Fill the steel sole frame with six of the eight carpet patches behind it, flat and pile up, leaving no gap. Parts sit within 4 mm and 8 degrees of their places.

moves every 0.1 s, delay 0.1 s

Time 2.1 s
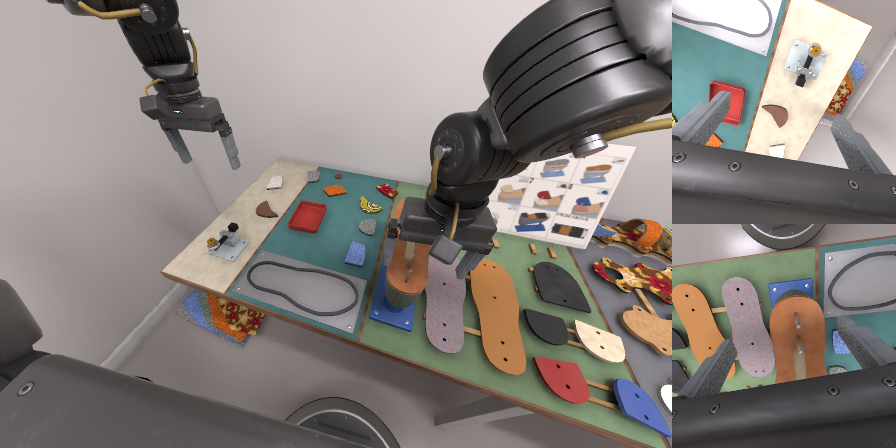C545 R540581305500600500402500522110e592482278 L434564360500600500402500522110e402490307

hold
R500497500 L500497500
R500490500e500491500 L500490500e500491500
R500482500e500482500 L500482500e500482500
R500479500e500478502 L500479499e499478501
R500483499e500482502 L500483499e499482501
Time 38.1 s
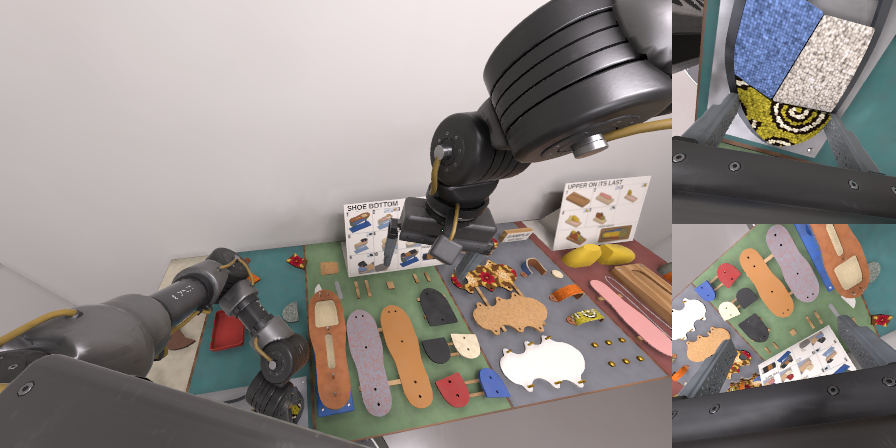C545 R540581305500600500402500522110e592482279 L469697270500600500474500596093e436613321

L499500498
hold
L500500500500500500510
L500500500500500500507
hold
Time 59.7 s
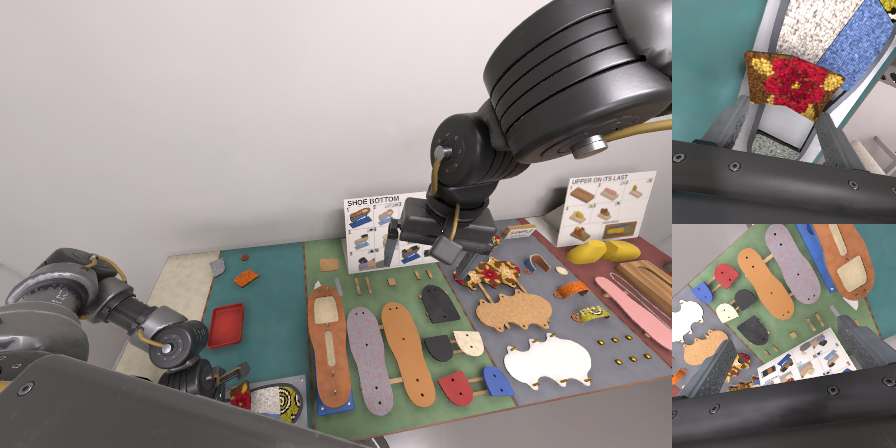C545 R541582305500600500402500522110e592482279 L433685266504600495527494404072e377594304

L498506493500507499500
hold
hold
hold
L501501500
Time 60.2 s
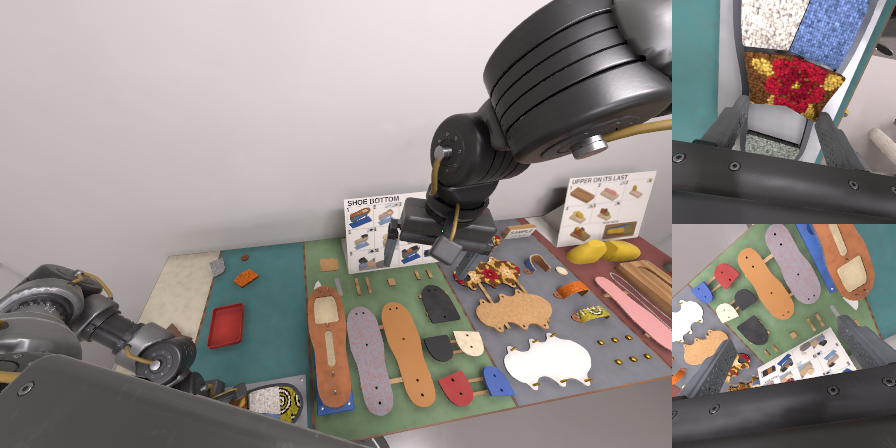C545 R541582305500600500402500522110e592482279 L432687262504600494514494401072e373596298

L501503500
L501506501
L500508503
L501506503
L501503501501500500500
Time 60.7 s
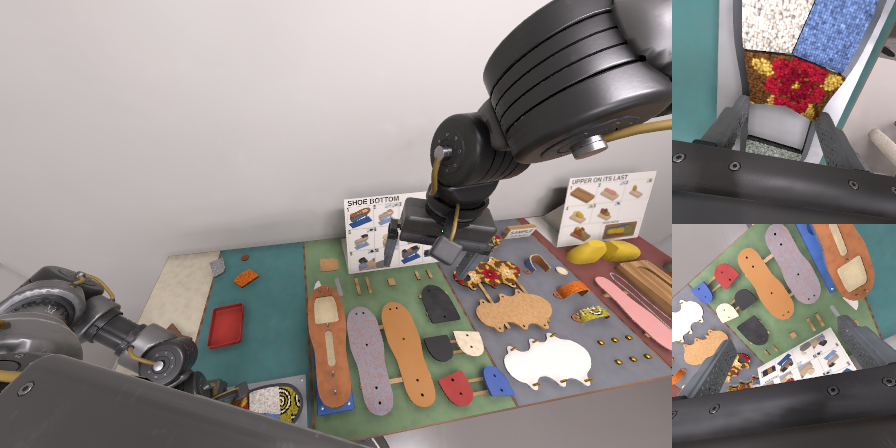C545 R541582305500600500402500522110e592482279 L432690263504600494514494401072e373597298

L501502500503500502500
L500503499505500504500
L501502499505500504500
hold
hold
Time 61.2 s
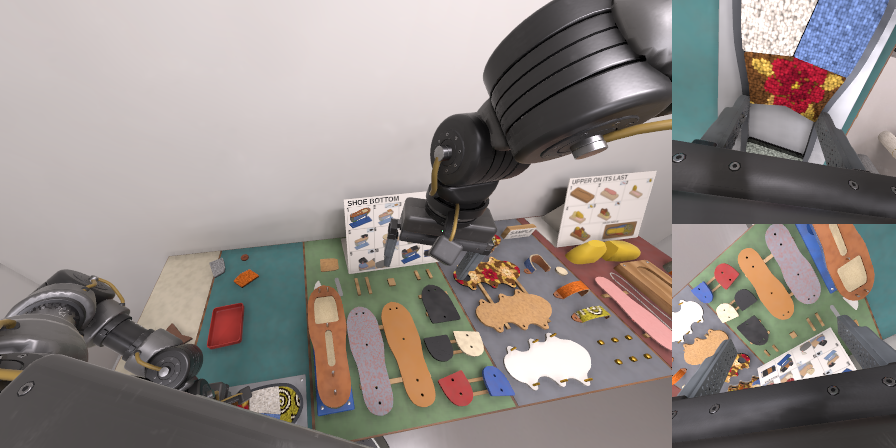C545 R540582305500600500402500522110e592482279 L433691263500600500514500401072e376601298

L500500500500500500510
L500500500500500500508
hold
hold
hold
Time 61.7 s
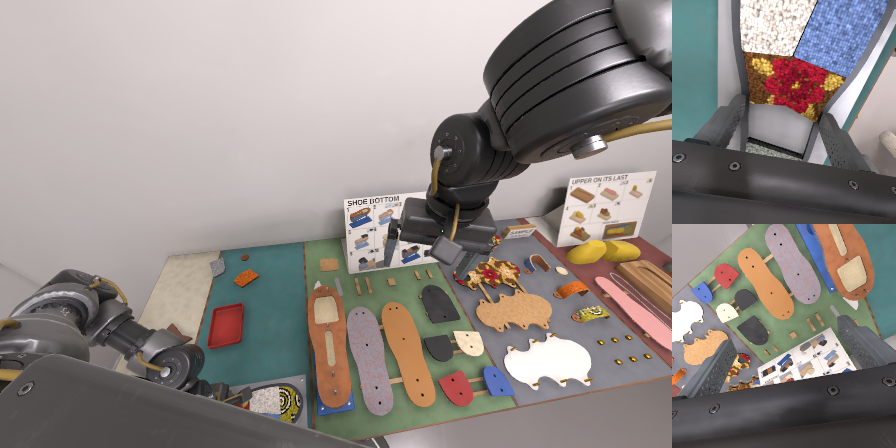C545 R540582305500600500402500522110e592482279 L433691263500600500514500401080e377601298

hold
L500490501500499500500e506496512
L499481505500496500500e512490523
L496480521500487500500e509480527
L493486537500476500504e497472518
L490492550500467501500e488469511
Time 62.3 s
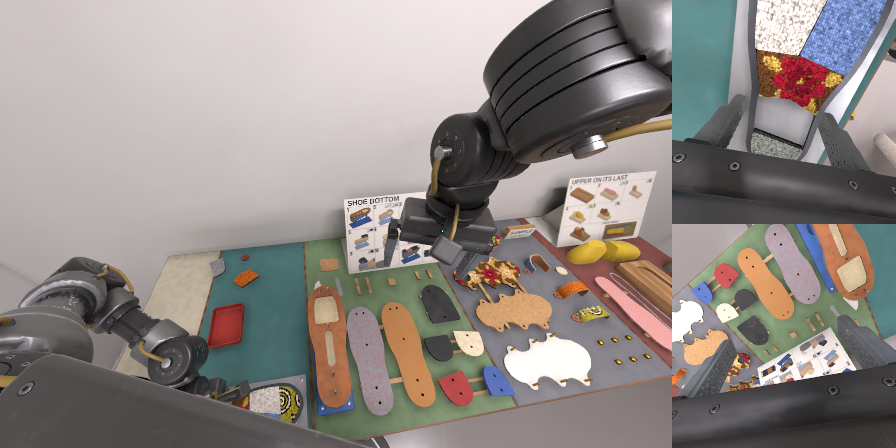C545 R540581305500600500402500522110e592482279 L432685268500600500526500403080e378594307

L489496556500463500500e488467506
L489499558500462500500e489471505
L490500559500461500500
L490500558500461500500
L490499559500461500500
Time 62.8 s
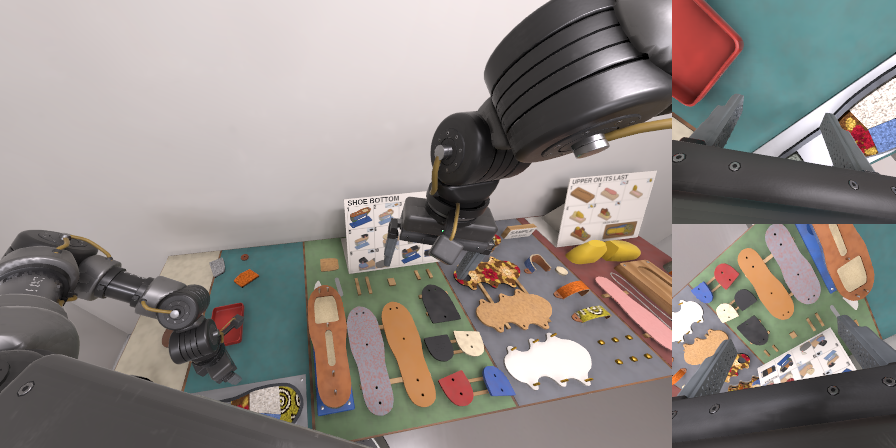C545 R541581305500600500402500522110e592482279 L427683293500600500575500434084e374582308

L490499559500461500500
L490500558500462500500
L490500558500462500500e508492511
L489500558500461501500
L490499559500461501500
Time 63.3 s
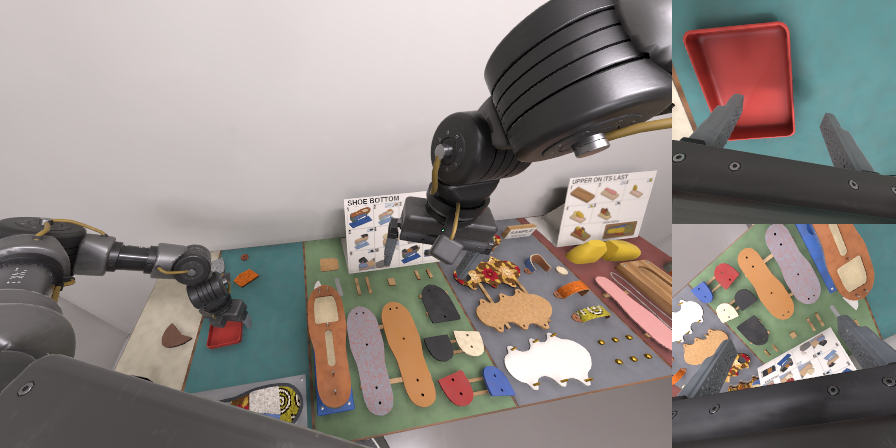C545 R541581305500600500402500522110e592482279 L422683326501600500600499504084e376575313

L491500558500461500500
L490499558501461500500
L490500556501463501500
L491502551500467501500
L492505544500471500500
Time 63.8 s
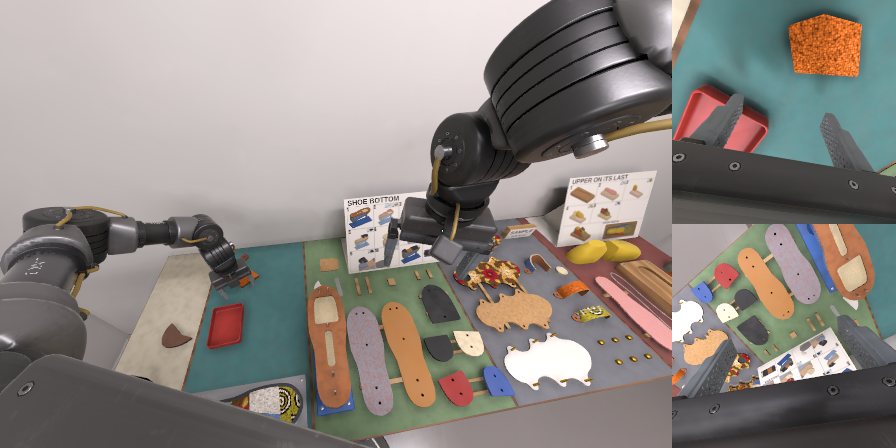C545 R541581305500600500402500522110e592482279 L417683353500600500579500561084e382577318

L494508532501478500500
L496509522501485501500
L498506511501493501500
hold
hold
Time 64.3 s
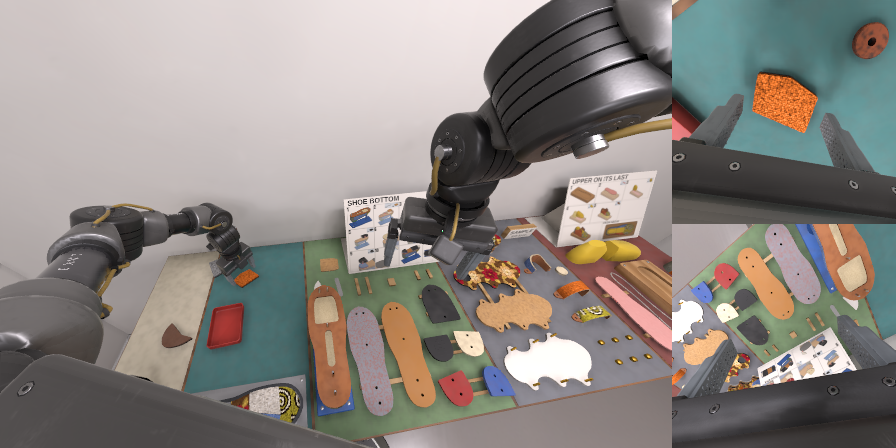C545 R540581305500600500402500522110e592482278 L414687368500600500553500585084e392581324

hold
L500505500500500500500
L499511500
L499513500
L500510501
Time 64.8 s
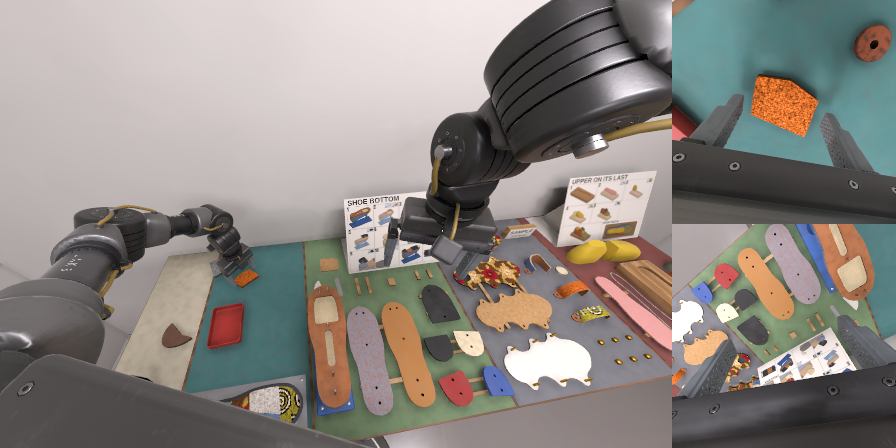C545 R540581305500600500402500522110e592482279 L414689368500600500553500585084e393582324

L500506500
L500504499
L500502500
hold
hold
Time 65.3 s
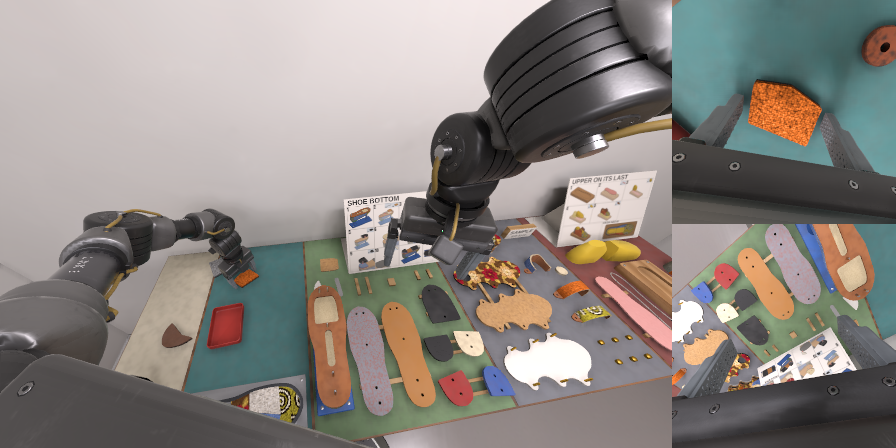C545 R541581305500600500402500522110e592482279 L414692368500600500553500585084e394585324

L500500500500500500460
L500500500500500500460
L500500500500500500460
L500500500500500500460
L500500500500500500490
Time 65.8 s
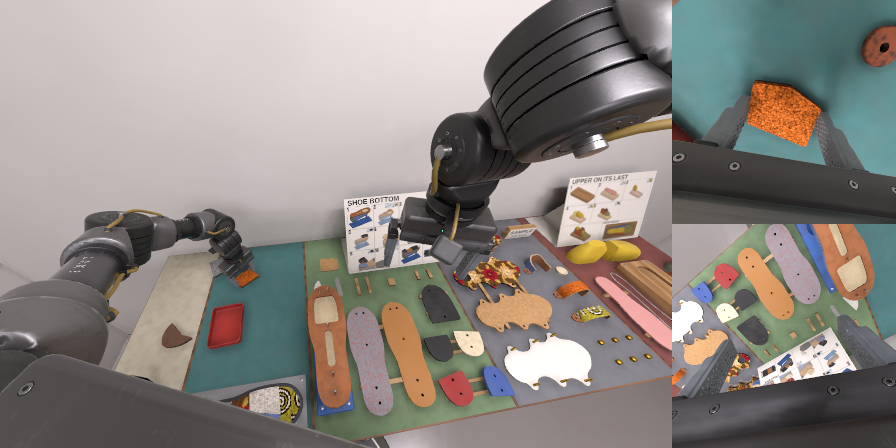C545 R540581305500600500402500522110e592482279 L414692368500600500553500585071e394585324

L500500500500500500490
L500500499500500500490
hold
hold
L500500500
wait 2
L501490498500501500500
L501480494500504500500e487483498
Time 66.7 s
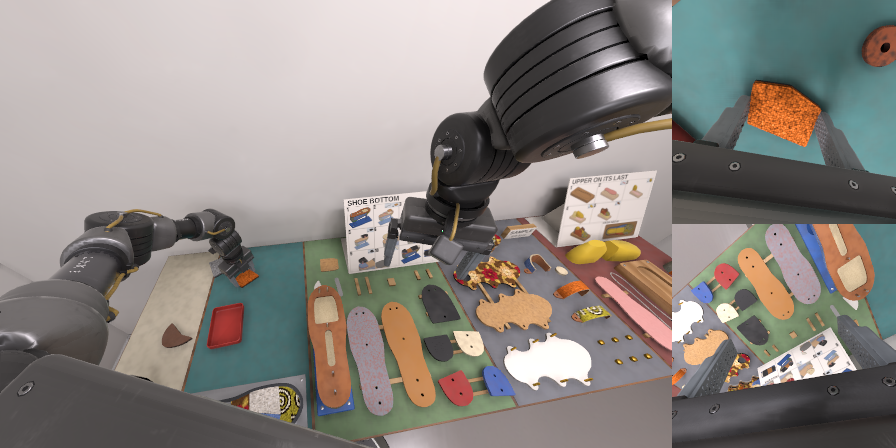C545 R540581305500600500402500522110e592482278 L414691368500600500554500584071e393584324

L503477479500514500500
L505481462500524500500
L506488448500532500500
L507494441499537500500
L508499438499539500500
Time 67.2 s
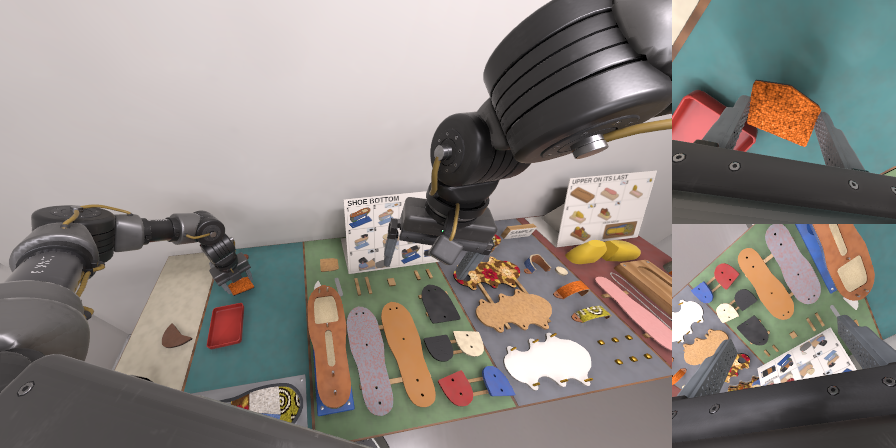C545 R540581305500600500402500522110e592482279 L416683352499600501580500560071e383577319

L508500439499539499500
L508500439499539499500e484497485
L507500439499538500500
L508500439500539500500
L508500440500538500500
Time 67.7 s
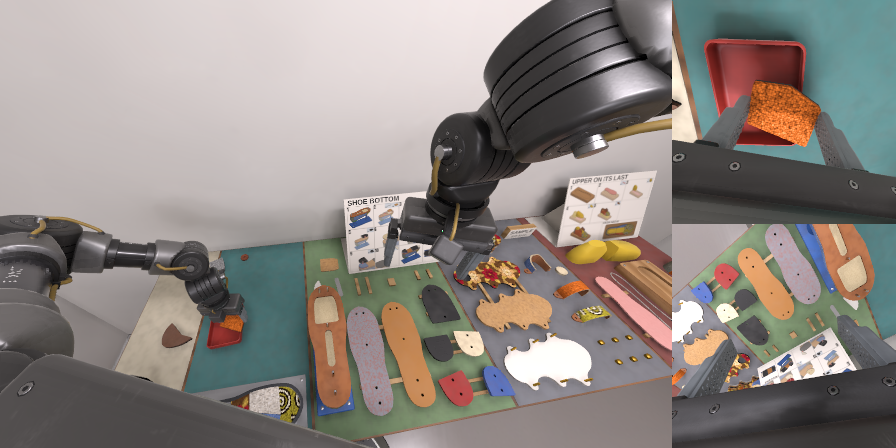C545 R541581305500600500402500522110e592482279 L420683318500600500599500488071e372575309

L508501439500539500500
L508500439499539500500
L508500439499539500500e499514493
L508500439499539499500e501516492
L508501441500538499500
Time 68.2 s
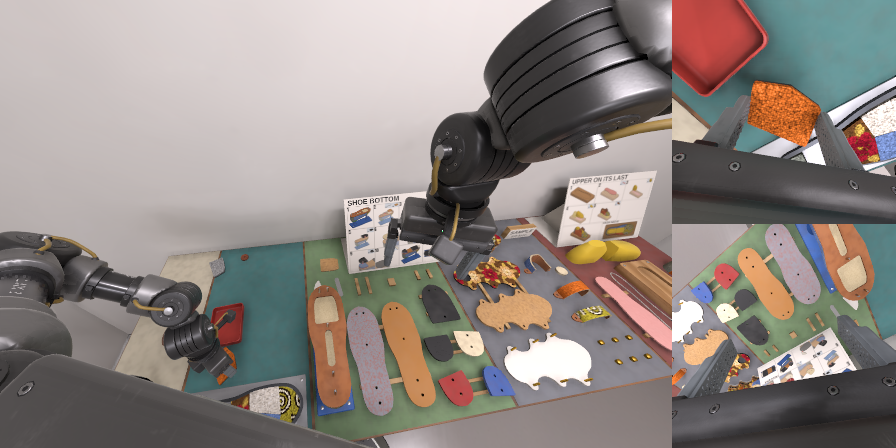C545 R541581305500600500402500522110e592482279 L424683287500600500569500428071e371582305

L507502442500537500500
L506504450500531500500
L505508459500526500500
L504510473500517500500
L502510485500510500500
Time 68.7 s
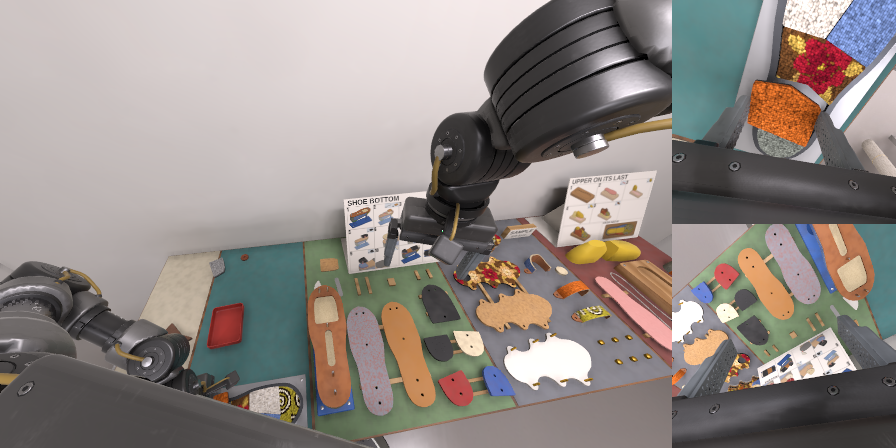C545 R541581305500600500402500522110e592482279 L427686264499600500527500404071e370593297

L501506494500505499500
hold
hold
hold
hold
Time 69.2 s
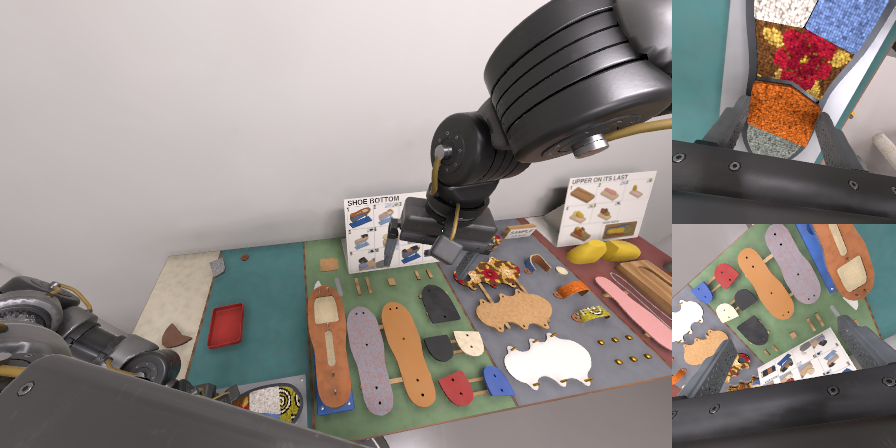C545 R541581305500600500402500522110e592482279 L427688262500600500521500402071e368595291

L501501500
L501503500
L500506500
L500508500
L500507500
hold
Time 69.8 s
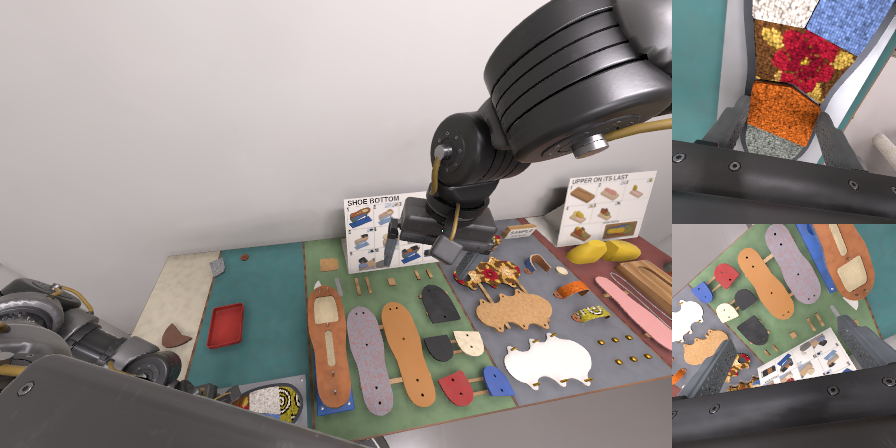C545 R541581305500600500402500522110e592482279 L428690262500600500521500402071e368596290

hold
L501500501500500500510
L501500500500500500508
L500500500
hold
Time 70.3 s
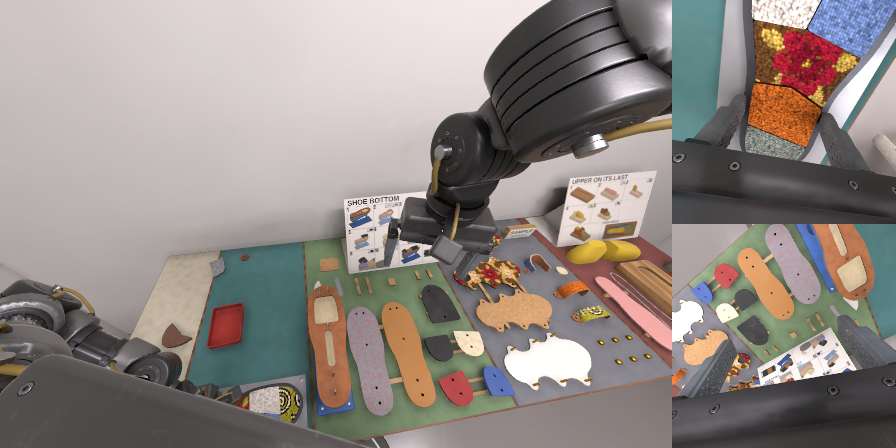C545 R540581305500600500402500522110e592482279 L428691262500600500521500402080e368597290

hold
hold
L500490501
L500480503500499500500
L499472514500496500500
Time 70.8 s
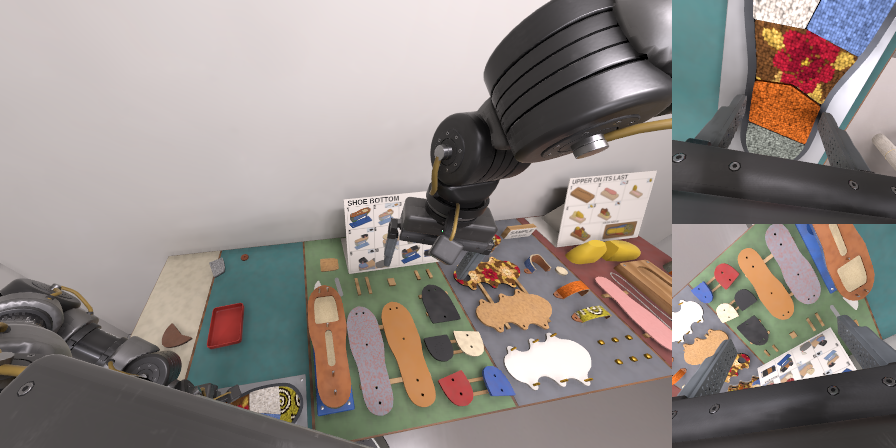C545 R541581305500600500402500522110e592482279 L428687263500600500521500402079e368595292

L497471527500491500531e516474542
L494471541500487501500e513464545
L492473548499485501500e506460531
L491475551499484501500e496462514
L491477550499484501500e493467505
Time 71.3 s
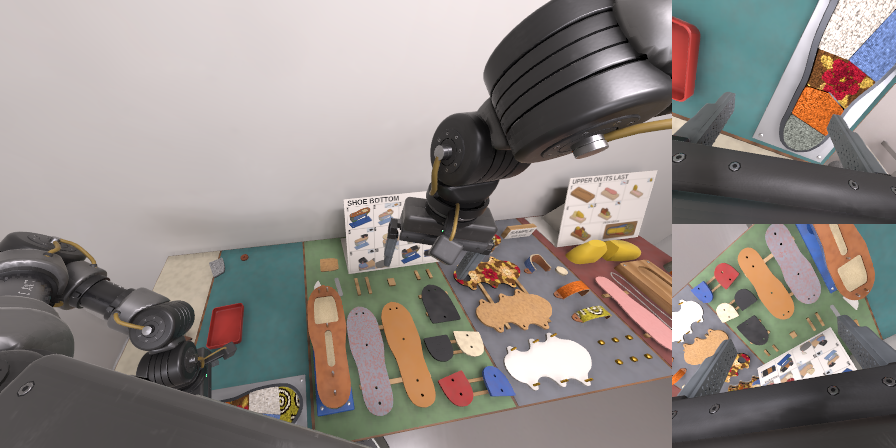C545 R540581305500600500402500522110e591482278 L425673282501600500541500409110e370578306

L492480545500485501500e494472503
L494484539500487501500
L497488530500491501500
L498491523500493500500
L498496512
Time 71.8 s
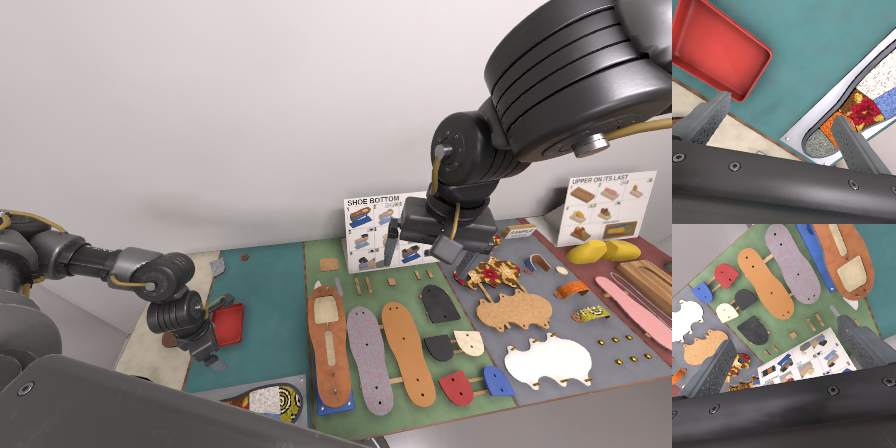C545 R540581305500600500402500522110e592482278 L422665300500600500559500419110e367567306

hold
L500500499
hold
hold
hold
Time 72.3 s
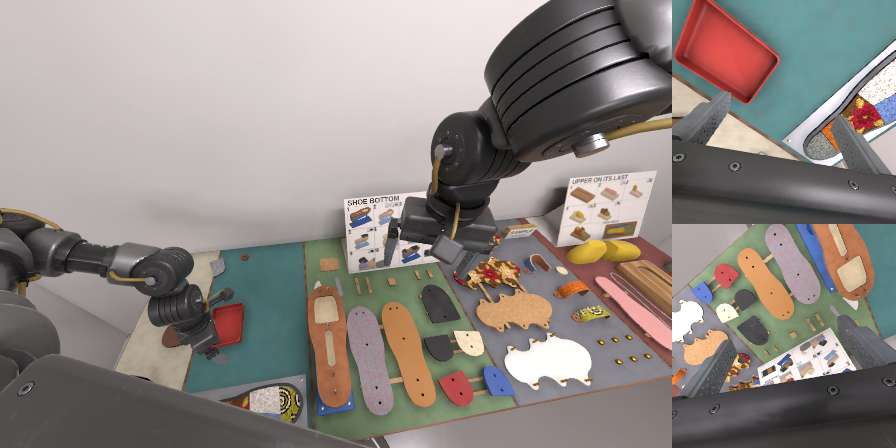C545 R541581305500600500402500522110e592482278 L422664301500600500560500420110e367567306

L500500500
hold
hold
hold
hold
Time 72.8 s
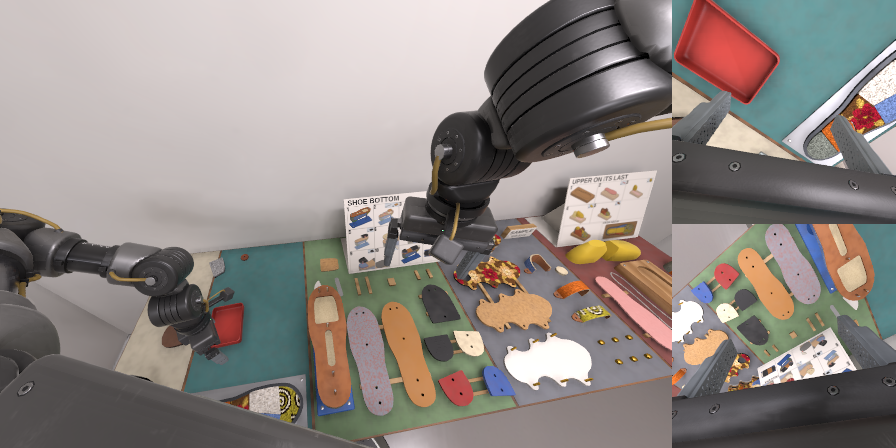C545 R541581305500600500402500522110e592482279 L422664301500600500560500420110e367567306

hold
hold
hold
hold
hold
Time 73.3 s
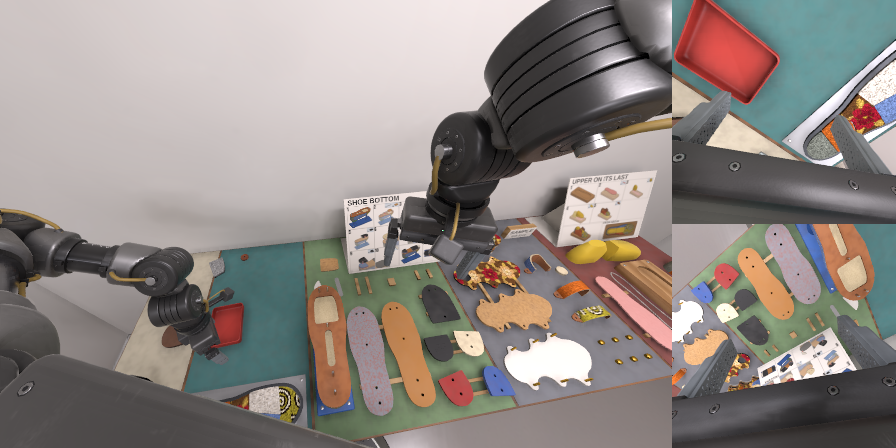C545 R541581305500600500402500522110e592482278 L422664301500600500560500420110e367567306

hold
hold
hold
hold
hold
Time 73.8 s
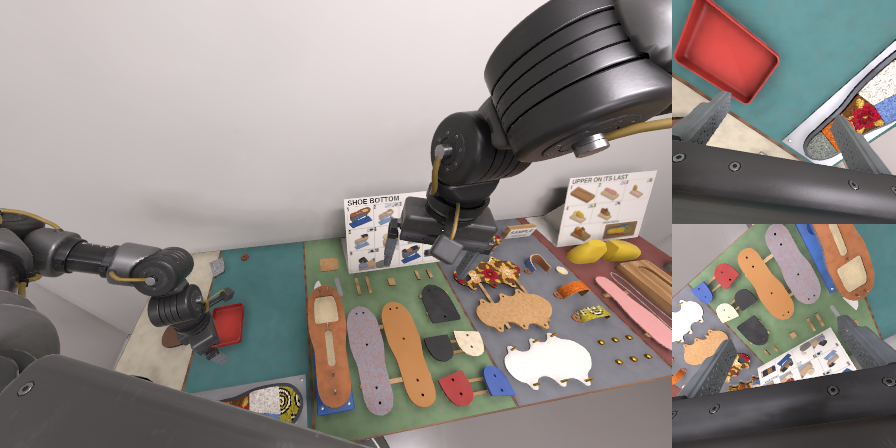C545 R541581305500600500402500522110e592482278 L422664301500600500560500420110e367567306

done
